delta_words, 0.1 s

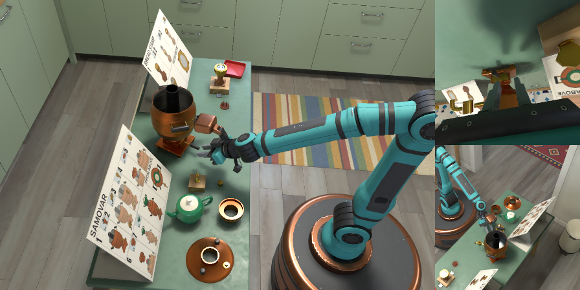R -13 1116 949, -71 58 40, -46 5 -89, 28. Base. Camera 1194, 3 75 66, 100 -4 0

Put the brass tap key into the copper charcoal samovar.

R left 4 up 14 near 25 tipnear 3 ccw 3 tipright 4 B500500500
